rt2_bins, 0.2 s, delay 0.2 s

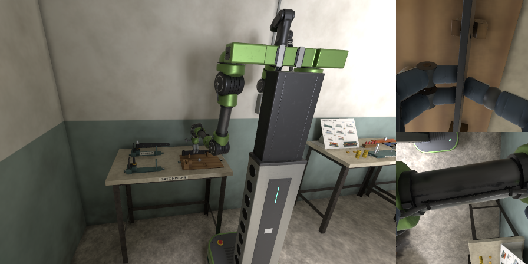R 271 -206 1545, 0 0 -100, 100 0 0, 126, tips 0 -75 146, 12 74 147, -12 74 147. L 495 310 881, -14 0 -99, 99 3 -14, 0, tips 0 8 128, 12 -8 130, -12 -8 130. Base. Camera -857 557 1584, 92 -18 -35, -18 -98 5

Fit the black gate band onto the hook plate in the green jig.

0 128 128 128 128 128 128 0 128 128 128 128 128 128 128 128 128 127 128 139 128 128 128 254 128 128 128 128 128 128 128 128 128 128 128 128
